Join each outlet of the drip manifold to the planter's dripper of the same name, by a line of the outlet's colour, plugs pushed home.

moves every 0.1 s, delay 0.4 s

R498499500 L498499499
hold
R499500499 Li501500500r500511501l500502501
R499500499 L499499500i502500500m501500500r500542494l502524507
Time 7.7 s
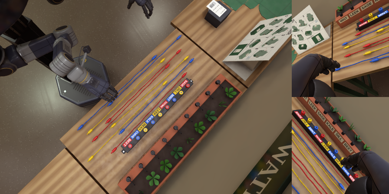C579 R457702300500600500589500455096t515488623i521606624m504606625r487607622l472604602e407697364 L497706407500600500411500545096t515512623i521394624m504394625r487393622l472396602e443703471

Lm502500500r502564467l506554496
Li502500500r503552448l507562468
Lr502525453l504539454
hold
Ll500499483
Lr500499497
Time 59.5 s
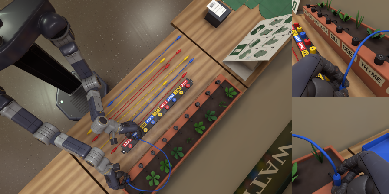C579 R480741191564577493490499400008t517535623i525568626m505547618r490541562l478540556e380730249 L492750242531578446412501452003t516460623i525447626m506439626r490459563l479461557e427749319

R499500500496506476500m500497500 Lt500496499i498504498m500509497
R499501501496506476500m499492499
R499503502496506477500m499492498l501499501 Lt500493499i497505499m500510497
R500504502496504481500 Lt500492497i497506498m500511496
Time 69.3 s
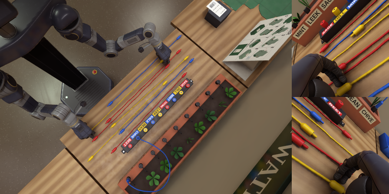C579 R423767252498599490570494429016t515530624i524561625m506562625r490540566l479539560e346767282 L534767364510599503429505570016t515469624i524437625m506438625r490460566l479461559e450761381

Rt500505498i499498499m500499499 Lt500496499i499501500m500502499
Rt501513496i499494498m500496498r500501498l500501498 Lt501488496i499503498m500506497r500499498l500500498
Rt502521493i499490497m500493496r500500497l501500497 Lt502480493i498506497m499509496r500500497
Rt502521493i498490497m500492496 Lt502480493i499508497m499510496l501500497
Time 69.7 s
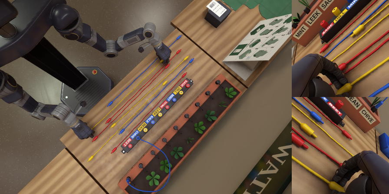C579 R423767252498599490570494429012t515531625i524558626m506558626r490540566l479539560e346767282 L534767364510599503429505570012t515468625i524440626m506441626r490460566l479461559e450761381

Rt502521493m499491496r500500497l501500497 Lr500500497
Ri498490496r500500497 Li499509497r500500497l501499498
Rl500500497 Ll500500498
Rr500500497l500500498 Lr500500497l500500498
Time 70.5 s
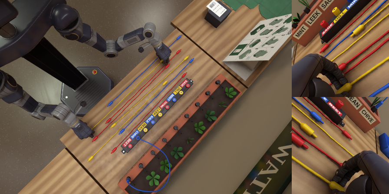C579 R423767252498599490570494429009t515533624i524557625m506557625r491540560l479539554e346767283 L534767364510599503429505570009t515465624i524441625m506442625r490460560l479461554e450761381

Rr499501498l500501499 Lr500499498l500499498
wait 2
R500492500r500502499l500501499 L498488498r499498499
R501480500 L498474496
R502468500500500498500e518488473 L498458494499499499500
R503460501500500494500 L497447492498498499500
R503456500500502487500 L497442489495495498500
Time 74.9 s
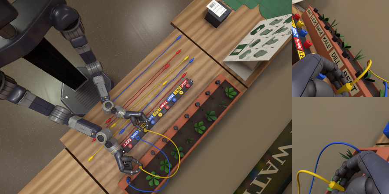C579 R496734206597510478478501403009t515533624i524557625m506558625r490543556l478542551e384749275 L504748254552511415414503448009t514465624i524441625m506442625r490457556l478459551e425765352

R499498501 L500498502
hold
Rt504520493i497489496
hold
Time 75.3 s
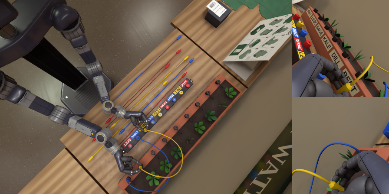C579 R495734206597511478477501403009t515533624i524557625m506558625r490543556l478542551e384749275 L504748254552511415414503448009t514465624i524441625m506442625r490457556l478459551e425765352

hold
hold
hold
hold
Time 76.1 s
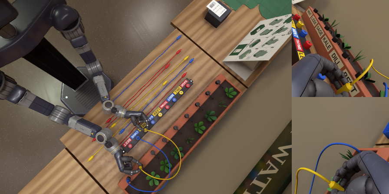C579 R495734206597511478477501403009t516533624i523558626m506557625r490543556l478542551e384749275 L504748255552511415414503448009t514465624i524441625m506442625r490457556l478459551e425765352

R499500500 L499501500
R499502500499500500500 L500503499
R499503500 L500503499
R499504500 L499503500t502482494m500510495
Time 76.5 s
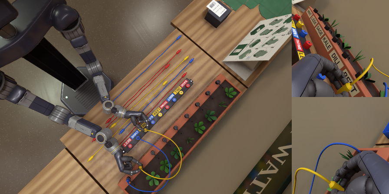C579 R495734206597511478477501403009t516533624i523558626m506557625r490543556l478542551e384749275 L504748255552511415414503448009t514465624i524441625m506442625r490457556l478459551e425765352

R499503501 L499504500
R499503501 L499504500
R500503501t501520493 L499503501
R499502501 L499502501
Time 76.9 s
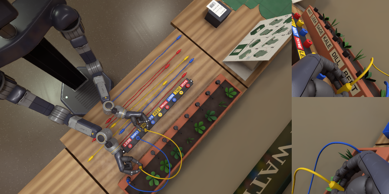C579 R496735206597511478477500403009t516533624i523558626m506557625r490543556l478542551e384749275 L504750254552511415414503448009t514465624i524441625m506442625r490457556l478459551e425765352

R499503501 L500502501
hold
L499501500
hold
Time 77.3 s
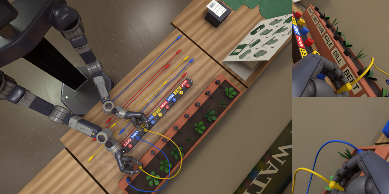C579 R496736206597510478478500403009t516533624i523558626m506557625r490543556l478542551e384749275 L504751254552511415414503448009t515465624i524441625m507442625r490457556l478459551e425765352

hold
R499502501
R499500501
R499497501
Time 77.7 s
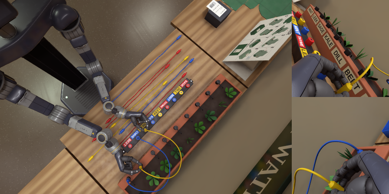C579 R496736206597510478478500403009t516533624i523558626m506557625r490543556l478542551e384749275 L504751254552511415414503448009t515465624i524441625m507442625r490457556l478459551e425765352

R499497501t500520493
R498497501
R498499501
R498502501
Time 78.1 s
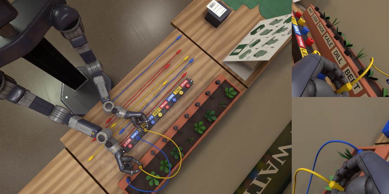C579 R495736206597511478477500403009t515533624i523557626m506557625r490543556l478542551e384749275 L504751254552511415414503448009t515465624i524441625m507442625r490457556l478459551e425765352

R499503501
R499503501
hold
hold
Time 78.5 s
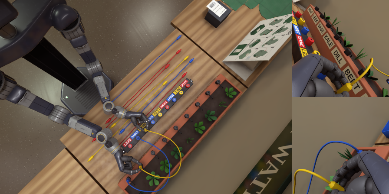C579 R495736206597510478477500403009t515533624i523557626m506557625r490543556l478542551e383750275 L504751254552511415414503448009t515465624i524441625m507442625r490457556l478459551e425766352

R500503500
hold
R499501501
R500498500
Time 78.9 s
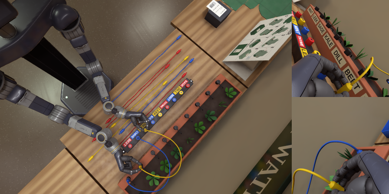C579 R495736206597510478478500403009t515533624i523557626m506557625r490543556l478542551e383750275 L504751254552511415414503448009t515465624i524441625m507442625r490457556l478459551e425765352

R501497499
R502497498
R501499499
R499501500
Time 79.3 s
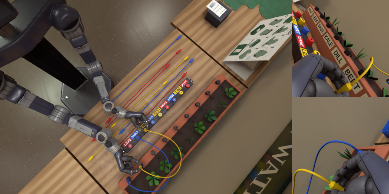C579 R495736206597510478477500403009t515533624i523557626m506557625r490543556l478542551e384750275 L504751254552511415414503448009t515465624i524441625m507442625r490457556l478459551e425765352

R499503501
R499503500
hold
R499502500
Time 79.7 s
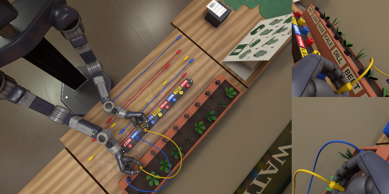C579 R496736205597510478478500403009t514533624i523557626m506557625r490543556l478542551e384749275 L504752254552511415414503448009t515465624i524441625m507442625r490457556l478459551e425766352

hold
hold
hold
hold
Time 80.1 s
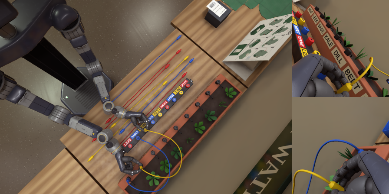C579 R496737205597510478478500403009t515533624i523557626m506557625r490543556l478542551e384749275 L504751254552511415414503448009t515465624i524441625m507442625r490457556l478459551e425765352

R498503501t500523491i498488495m500491495 L500502500500500499500t501479492m498512494
R498505501499500500500i498487495 L500505500t501478491i498509496
R498509501498500501500m500490495 L499508501501500498500
R499511500498500501500t500523491 L499509500502500498500
R499509500 L499508500
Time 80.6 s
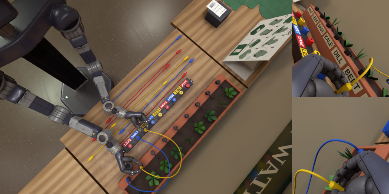C579 R496737205597510478478500403009t515533624i523557626m506557625r490543556l478542551e384749275 L504752254552511415414503448009t515465624i524441625m507442625r490457556l478459551e425765352

Lt500480492i499512496
hold
R500507499500500502500
hold
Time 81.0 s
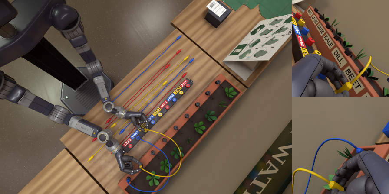C579 R496738206597509478478497403008t515534624i524557626m507557625r490543556l478542551e383749275 L504753254552510415415506448008t516464624i523440625m506442625r490457556l478459551e425766353

hold
R499503500t499517494i498490496m499492496 L500503500t498485495i498508498m499509496
R499500500t500506498i500497499m500497499 L499500500t499495499i499503500m500503499
R500497500501499505500t500499500i500501500m500501500 L500497500504500503500t500501500i500499500m500499500
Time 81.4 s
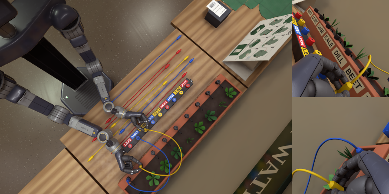C579 R496738206597510478478497402008t516534624i524557626m507557625r490543556l478542551e383749275 L504753254552510415415506448008t517464624i525440625m506442625r490457556l478459551e425766353

R500494500501498511500t500498500i500502500m500502500 L500494499509500506500t500502500i500498500m500498500
R500490499502496516500t500497500i499503500m500503500 L500490499514500509500t500503499i500497499m500497499
R501488499502493520500t500497500i500504500m500504500 L500487499517500512500i500497500m500497500
R501488499502492524500t500497500i500505500m500505500r500498504l500498504 L500487498519500514500
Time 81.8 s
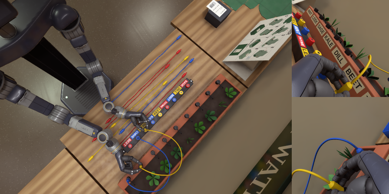C579 R496738206597513478479497402011t516532624i524558626m507558625r490543556l478542551e384749275 L504753254552514416415506448011t517466624i525439626m506441625r490457556l478459551e425766352

R502490499502491527500t500499500r500499504l500499503 L500488497522501515500t500501500i500499500m500497500r500501502l500501501
R503492500503491529500m499502500r500498507l501498506 L501490497523501516500t499502501i499500500r500501504l500501503
R503493500503491529500t500501500l500500503 L501494497523501516500m500498500r501503505l501503504
R502495501502492523500r500500504l500500503 L501496498520501513500r500501506l501501505
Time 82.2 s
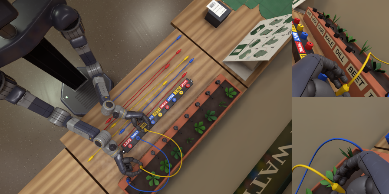C579 R496735205590542487488496401018t515529625i524562626m507562625r490543556l478541551e387743269 L504750254547542423414503449017t517469623i525436625m506438625r490457556l478459551e427762344

R501497501501494516500t500502500i500498500r500499504l500499503 L501497500514500509500t499500500r500502505l501501505
R500498501501497510500t500506500i500494500m500495500l501499503 L500497501508500505500t499495500i500504500m500505500r500500505l500500505
Ll500500503
Rt500505500i500494500 Li500505500m500505500
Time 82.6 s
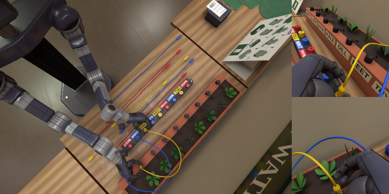C579 R497734205567574501503499400020t515529624i524565626m506564625r490541563l478540557e395726263 L504748252533575442413501451020t516471624i524436625m506436625r490460561l479461555e432751329

Rt500505500i500494500m500495500 Lt500496500i500505500m500501500
Rt499500500i500494500m500495500 Lt500496500i500505500m500499500
Ri500493499m500495500 Lt500496500i500505500
Rt501513496i499494498m500496498r500501499l500500499 Lt500496500i499502500
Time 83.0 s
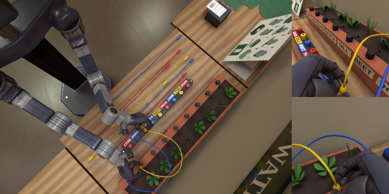C579 R497734205560580503505500400010t516534625i524559626m506560625r490540566l479539560e397721262 L504748253529580448413500451012t515466624i524440625m506439625r490460566l478461560e433748326

Rt503532487i496485493m499488493r500500497l500500498 Lt501491497i498505498m500506498r500500499
Rt506546475i494479489m498481488l501500497 Lt502480492i497511496m499512496r500500497l501500497
Rt506546473i494477488m498479487r500500497 Lt502478491i498512495m499512495
R499502500m498478487r500500497l501501497 L500502501t503475489i497514495m499513494r500500497
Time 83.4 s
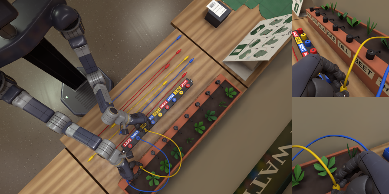C579 R497734205560580503505500400006t515533625i524553626m506556626r490540566l479539559e397721262 L504748253529580447413500451007t515463625i525443626m506439626r490460566l478461560e433748326

R499504500t506544473m497477486r500500497 L500504501t504471486i497516493m500515492r500500497l501500497
R499507501t506540476i494479489m498478487r500500497l500500498 L500507500t503473487i497514494m500515493
R500511501t505536481i495481491m498480489r500500497l500500498 L500510499t502478490i497512495m500512494r500500497
R501514503t504531485i495483493m498483491 L499512498t501483493i496508497m499510496r500499498l500499499
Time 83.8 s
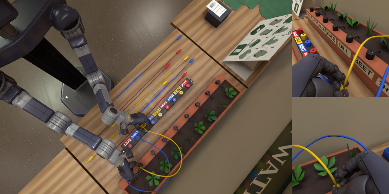C579 R497733205560580503505500400002t515539624i524553626m507558626r490540563l479539556e397721262 L504748253530580447413500452003t515461624i524445625m506441625r490460563l479461557e433748326

R501516504t503528488i496485494m499484492r499501499l500501499 L498515498t500487495i497507497m499509496
R499518504t502522491i496487495m501487494 L497516498t501485494r499499500
R497520503t501517494i496490496m503490495r499502500 L496516500t501484494i498509497m499510496
R498521501t500511496i496492497m502492496r500501501l500500501 L498517501t501484494m498511496
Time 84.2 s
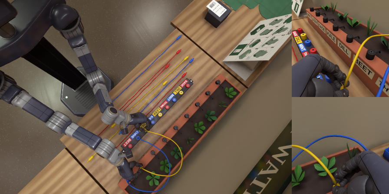C579 R497734206562579502505499400001t515540624i524554626m505558626r491540559l479540553e397722262 L504748253530579447413501451003t516461624i524445625m507440626r491460560l479461554e433748327

R499521499t501510497i498492497m500491496r500501502l500499502 L500518502t501483493i497511496m498512495
R500519498t501511496r500500502 L502518502
R502518497t500513496i497491497 L504518500t500481492i496513495m499513494
R504518498t500514495i496490496m500490495 L504517498
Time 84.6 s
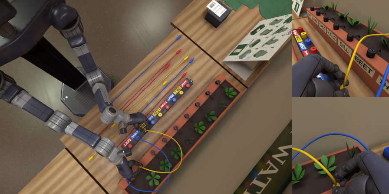C579 R496735206562578502505498400003t515539624i525555626m506559627r490541559l479541553e396724263 L503749253531578446413501451003t517459623i525444626m507439626r490459560l479460554e432749328

R505518500t500516494 L503517497t500479491m500514494
R504518501 L502518497t501478490i495513494
R503518501t501518494i496489496m499489495 L501517498t501477489i495514494m500515493
R502518501t501518493 L500517499
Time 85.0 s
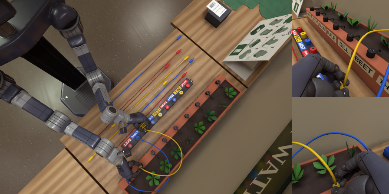C579 R496735206562578502506498400003t516538625i526555626m506558626r490541561l478540555e396723262 L503749253531578446412501452003t517460623i526444626m506439626r490459560l479460554e433749328

Rt501519492i496487495m499487494 Lt501475489i496516494m498517492r500499499
Rt501520492i496486495
Rt502521492m499486494r500500499 Lt502474487i496517493l500499499
Rt502522491i496485494m499485493l501501499 Lt502473486m500518491
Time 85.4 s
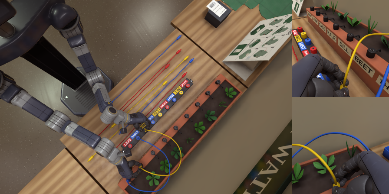C579 R496735206562578502505498400003t516539624i525556626m506559627r490541561l478540555e396724263 L503749253531578446413501451003t517459623i525443626m507439626r490459560l479460554e432749328

Rt502523490 Lt502472486i495518493m500519491r500500499
Rt502524490i495485494 Lt502471485i494518492m500519490
Rt502526489i494485494m498484492
Lt501474487i493517493m500518491l500500499
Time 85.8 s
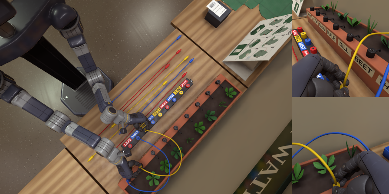C579 R496735206562578502505498400003t516539624i526555626m507559627r490541561l478540555e396724263 L503750253531578446413501451002t518458623i526444626m505439626r490458559l479459554e432749328

Rt502527488i494483493m498483492r500501499 Lt500479490i493514495m500516493
Rt502528487m499482491 Lt499482493i494512496m500514494l501500500
Rt503529486i494482492l500500499 Lt500482492i496514495r500500501l501500501
Lt500480491i496515494m500515493
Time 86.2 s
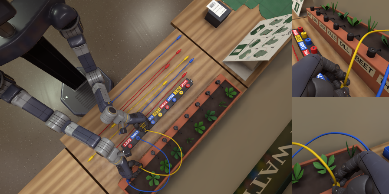C579 R496735206562578502505498400002t516540624i526555626m506559627r490541560l479541554e396724263 L503750253531578446413501451002t519458623i527444626m506439626r490458558l478459553e432750328

Rt505531485i497480491m502481490r500500499
Lt501478490i496516494m499516493
Rt506533483i499478490 Lt501477489i496516493m499517492
Rt505533482m502480489r500500499 Lt501476488
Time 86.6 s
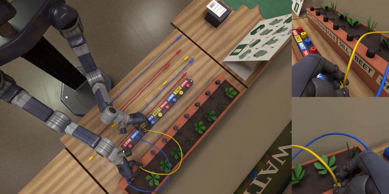C579 R497735206563578502506498400003t513540624i520557627m502559627r490542559l479541554e396724263 L503749253531578446413501451003t518458623i525443626m506439627r490458559l479459553e432749328

Rt505534481i494478490l500501499
Rt503531484i493481492m501481490 Lt501474487i494517493m498518491r500500499
Rt501528486i492483492m497481490
Rt502529486i494480492 Lt501472486i493518493m498520490l500500499
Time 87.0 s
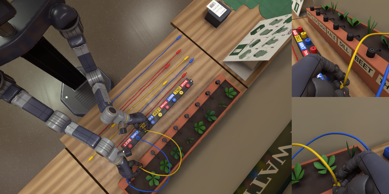C579 R496735206562579502505498400001t517540624i527554626m504558626r490542559l479541553e396724263 L503750253531578446413501451002t518458623i527443626m507438627r490458559l479459554e432749328

Rt504531485i498478491m498480490
Lt501471485i493519492
Rt503531483i493478490 Li494520491
R501508496t501521489i491486493m501500500r500500501l501499501 L501510500t501478489i495516493m504515492r500500501l500500501
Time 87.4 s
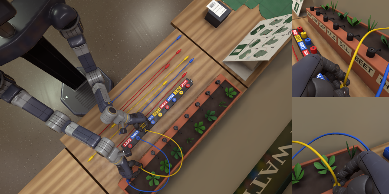C579 R496735206562578502505498400002t515540624i523557627m501558626r490542558l478541552e396724263 L503750253531578446413501452002t518458623i527444626m504439626r490458559l479459553e432749328

R500499495t499502497i494498497m501511504r500499504l500500503 L500501501t499495497i497505497m505506496r500500502
R496492494t499486502i498509499m501520506l500499503 L499492503t497511501i498495499m505496499r500501507l501502506
R491485495t499482503i500511500m501520506 L497482506t497514501i499493499m503494500r500501506
R485473499t498481503i500511500m501522507r500500502l500499502 L496467515t498514501i499492499m501494500l500501504
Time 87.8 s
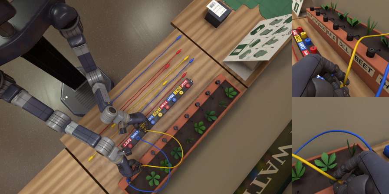C579 R497735208561579503506499400000t516546622i526554626m504542618r490542558l478541553e397724263 L503749253531579446412501452000t518457623i526442626m501441626r490458559l478459553e432749328

R480464502t499491502i500506500m502518506r500500502 L497458524t499507501i499495500m501496501r500500502l500500502
R479466508499499500500t500498500i500501500m501505501l500500502e495498492 L503458531499503495500i499499500m500499500
R477469511498498502500m500499500r500500502 L510462536498507488500t500499500
R477476513498498503500i500498500r500500502l500500502 L514471536499511483500m500501500
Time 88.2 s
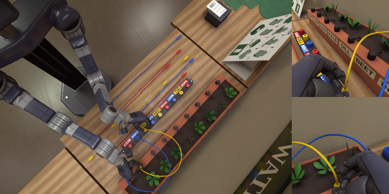C579 R494730206560580503505500400017t515531624i524564625m506561624r490541562l478540556e396723262 L503742256529580448413500452019t515470624i525436625m506436625r490459565l479461559e433748326

R477483514497497503500 L515478535500513481500
R476489517495495504500r500499502l501500501 L515482535501514480500
R474493519495493505500l501499501 L516484537502514479500
R472498521494491505500 L519487540505514480500
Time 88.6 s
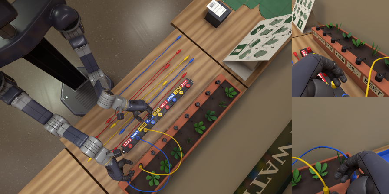C579 R484716210559581503507498400022t515529624i524565625m506566625r490541565l478540558e394724259 L507725270536574443409514460022t515472624i524435625m506435625r490459566l479461560e436751332

R471503522493490504500 L520490542507513482500
R476505519494492503500 L517494537507510487500
R482505513495494503500 L512497527506507492500
R490503507497496502500 L506499514504504495500
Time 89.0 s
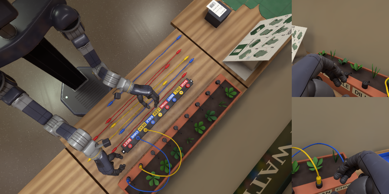C579 R473713218553585501517490402021t515529624i524565625m506565625r490540566l479539559e389730259 L515717286544564437411543482021t515472624i524435625m506435625r490459566l479461560e437760347

R496502502 L501500505
hold
hold
hold
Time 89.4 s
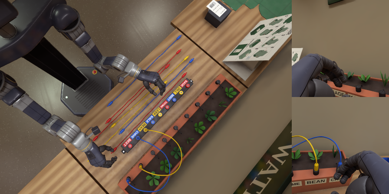C579 R465715224549587499527484405021t515529624i524565625m506565625r490540567l479539559e385737259 L521715299546563437417556496021t515472624i524435625m506435625r490459566l479461560e439763355

hold
hold
R499500501 L499501500
hold
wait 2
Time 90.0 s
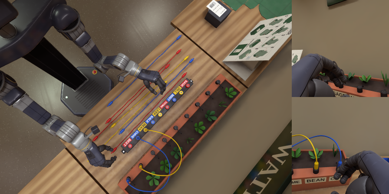C579 R465715224549587500527484405021t515529624i524565625m506565625r490540567l479539559e385737259 L521716299546563437418557496021t515472624i524435625m506435625r490459566l479461560e438763355

B500507500
B500520500
B500535500
B500545500
B500549500
